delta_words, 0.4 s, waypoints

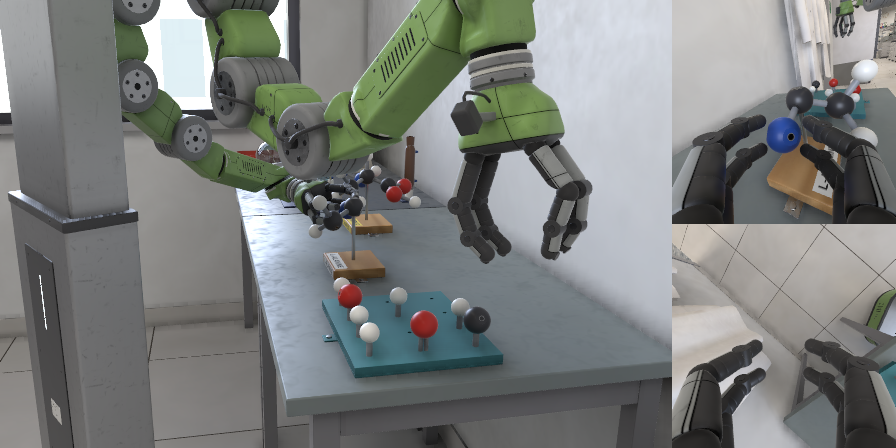R 180 179 602, 15 97 -19, -77 24 59, 46, tips 18 -31 147, 18 31 146, -18 30 146, -18 -30 146. L 20 342 1417, 65 9 -75, -75 22 -63, 39, tips 19 27 147, 18 -28 147, -18 -27 146, -18 28 147. Base. Camera 444, 0 26 97, 100 0 0

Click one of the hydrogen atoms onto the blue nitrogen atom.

R right 0t500500500i500501500m500501500r500499500 L left 12 up 2 away 12 close 1t500500500i500500500m500499500r500500500 B500500500
